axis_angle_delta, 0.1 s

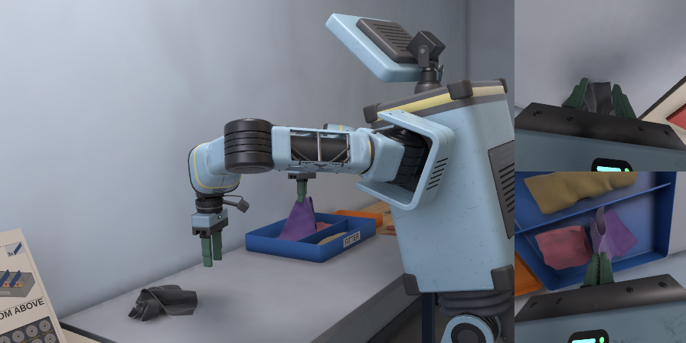R 607 -270 155, -1 11 -99, 4 99 11, 3. L 452 381 134, 0 0 -100, -29 96 0, 45. Base. Camera -456 1357 534, 61 -78 -14, -79 -61 -5

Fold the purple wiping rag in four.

right position: -0.2 1.9 3.5; rotation: -1.00 0.02 -0.03 2.0; gripper: 0.4
left position: 0.0 0.0 0.0
base: 0.0 0.0 0.0
